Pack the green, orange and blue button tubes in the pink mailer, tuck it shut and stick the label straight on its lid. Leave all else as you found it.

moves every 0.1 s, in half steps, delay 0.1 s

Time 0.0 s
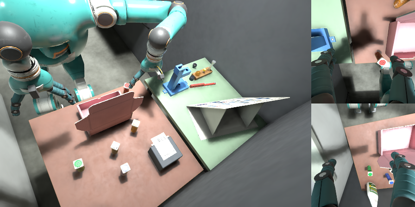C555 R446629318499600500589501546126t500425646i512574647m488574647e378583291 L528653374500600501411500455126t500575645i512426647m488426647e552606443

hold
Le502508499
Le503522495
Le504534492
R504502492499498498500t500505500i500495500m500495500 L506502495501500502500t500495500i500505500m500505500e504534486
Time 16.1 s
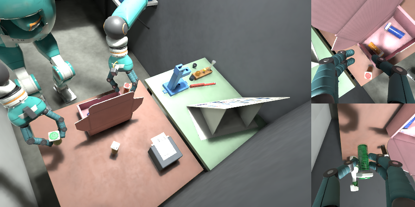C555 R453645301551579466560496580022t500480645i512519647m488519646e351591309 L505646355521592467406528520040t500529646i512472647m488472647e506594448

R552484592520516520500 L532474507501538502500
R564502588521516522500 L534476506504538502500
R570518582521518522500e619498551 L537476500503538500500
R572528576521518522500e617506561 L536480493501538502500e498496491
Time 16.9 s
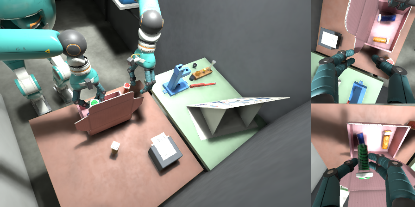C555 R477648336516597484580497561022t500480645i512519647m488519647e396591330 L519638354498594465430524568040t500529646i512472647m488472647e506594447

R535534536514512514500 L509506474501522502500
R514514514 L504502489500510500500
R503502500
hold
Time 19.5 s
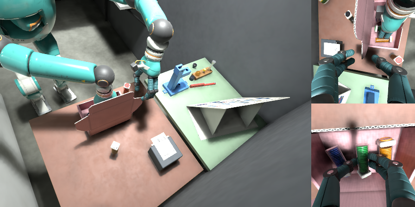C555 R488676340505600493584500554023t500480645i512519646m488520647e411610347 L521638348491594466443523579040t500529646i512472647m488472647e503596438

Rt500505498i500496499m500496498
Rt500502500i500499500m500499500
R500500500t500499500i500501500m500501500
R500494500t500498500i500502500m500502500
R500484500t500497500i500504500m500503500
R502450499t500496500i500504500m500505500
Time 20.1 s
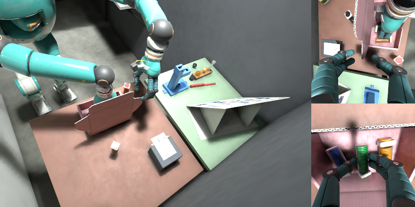C555 R488676340505600493584500554026t500478645i512521646m488521647e412610347 L521639348491594466443523579040t500529646i512472647m488472647e503596438

R500420500498498501500t500494500i500506500m500507500
R494420500497488500500
R486442499496478498500m500503499
R479456494495470497500i500502500
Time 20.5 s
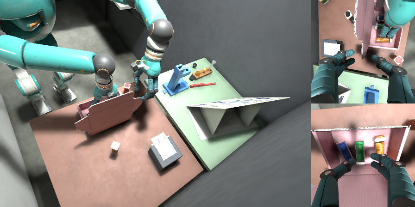C555 R488662340505600492582500557037t500473645i512526646m488527647e411603345 L521638348491594466443523579040t500529646i512472647m488472647e503596438

R478462495492464496500t500499500e466468460
R476466494492462496500e466468463
R478466492493462498500e469472469
R477468491493464498500e467474470
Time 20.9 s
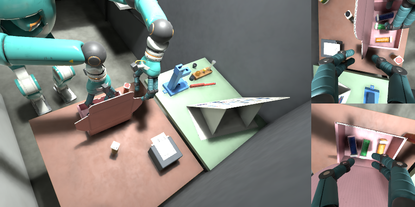C555 R483654339510599488566502575040t500471645i512528646m488528646e404596337 L521639348491594466443523579040t500529646i512472647m488472647e503596438

R475468489493462498500
R476466487493462495500
R477466485493464495500
R477466482493464498500
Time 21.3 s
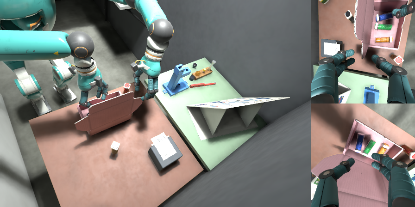C555 R478647337516598486542506590040t500471645i512528646m488528646e396591330 L521638348491594466443523579040t500529646i512472647m488472647e503596438

R478468480493462498500
R476470478492462496500
R477472475492464496500
R478472471493464498500
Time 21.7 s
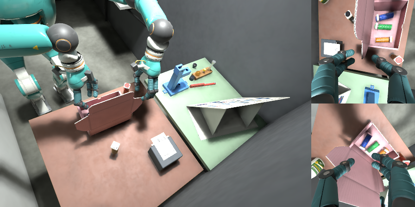C555 R473640333522597486515511598040t500471645i512528646m488528646e388588324 L521639348491594466443523579040t500529646i512472647m488472647e503596438

R480474467493464498500
R479478463493464498500e462494480
R481484459493462498500e460494481
R488492455492462496500
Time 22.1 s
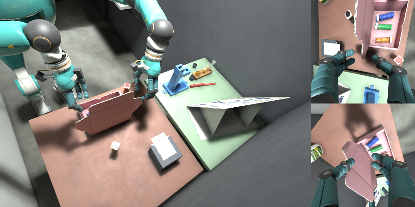C555 R468634326527595488489516598040t500471645i512528646m488528646e380587320 L521638348491594466443523579040t500529646i512472647m488472647e503596438

R494500453492464496500
R500512453493464498500
R504518458493466498500
R505514475496478498500
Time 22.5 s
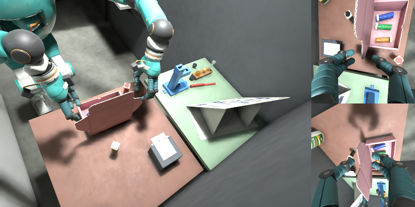C555 R466634316532594491463522590040t500471645i512528646m488528646e375589316 L521638348491594466443523579040t500529646i512472647m488472647e503596438

hold
R500500500499498498500
hold
hold
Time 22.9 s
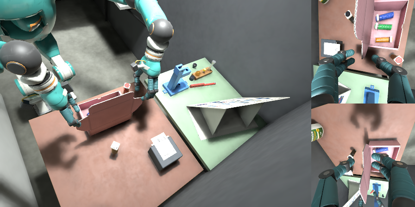C555 R467636313534594492454524585040t500471645i512528646m488528646e374591316 L521638348491594466443523579040t500529646i512472647m488472647e503596438

R504522505t500504500i500496500m500496500 L498520494499498498500t500495500i500504500m500505500
R508540506t500505500i500495500m500495500 L494538487i500505500m500506500
R513546502t500505500 L493544485t500494500i500505500
R514540498t500505500i500495500m500495500 L496538485t500494500i500505500m500506500
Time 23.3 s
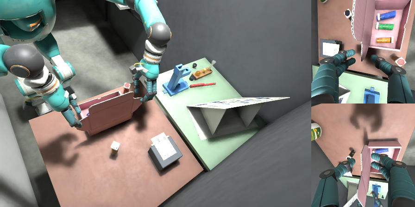C555 R468640314534594492454524585035t500474645i512525646m488526646e375593315 L521642347492594466442524578034t500526646i512474647m488475647e503598437

R507526499t500505500i500495500m500496500 L499522493t500495500i500505500m500506500
R503508500502500499500t500505500i500495500m500496500 Lt500495500i500505500m500506500
Rt500505500i500495500m500496500 Lt500495500i500505500m500506500
Rt500505500i500495500m500496500 Lt500495500i500505500m500506500
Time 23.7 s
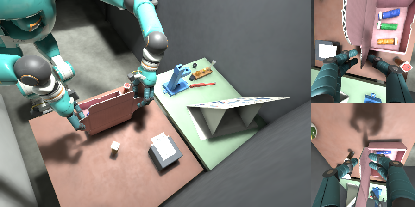C555 R470646314534594492454524585024t500480645i512520646m488521646e376596315 L520648345492594466442524578021t500519646i512480647m488482647e503600436

Rt500505500i500495500m500496500 L500500500t500495500i500505500m500506500
Rt500505500i500495500m500496500 Lt500495500i500505500m500506500
Rt500505500i500495500m500496500 Lt500495500i500505500m500506499
Rt500505500i500495500m500496500 Lt500495500i500505500m500506499
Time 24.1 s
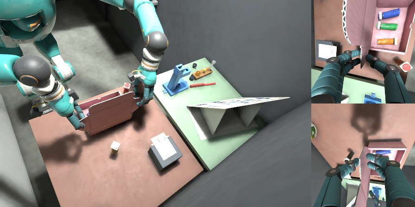C555 R470646314534594493454524586013t500485645i512514647m488516646e376596315 L520648345492594466442524578009t500514646i512485647m488489647e503600436

Rt500505500i500495500m500495500 Lt500495500i500505500m500506500
Rt500502500i500495500m500495500 Lt500499500i500505500m500504500
Rt500499500i500495500m500495500 Li500505500m500500499
Ri500495500m500495500 Li500505500m500500499
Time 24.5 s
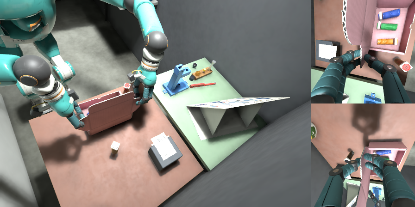C555 R470646314534594493454524586003t500490646i512509647m488511646e376596315 L520647345492594466442524578001t500510646i512491647m488493648e503600436

R500500500500504500500i500500499m500495500 L500502500500496500500t500491496i500504498m500507497
R498500501501508502500t500501500i500499500m500498500e503490503 L498502501500492500500t500483492i500508495m500513495
R498500507501520502500t500509497i500494498m500496498 L495500504501480502500t500479489i500512493m500517493
R498500510501532502500t500516493i500488495m500492495 L492500506503468503500i500513493m500517492
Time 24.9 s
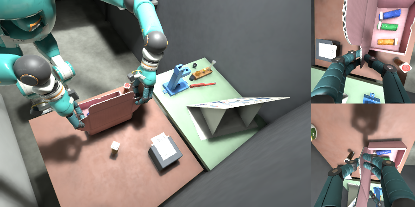C555 R470646314534594492456523587002t500488646i512507647m488507647e376595316 L520648345493594466440524576000t500509645i512493646m488493647e503600437

R496500514503536500500t500520490i500485493m500487493 L491500508501462502500
R496500514503538497500t500518490i500487493 L491500511500462503500i500512494
R497500515503538497500i500487494m500486494 L489500509498462504500t500482491
R497500515503538497500t500518491 L489502509498462504500
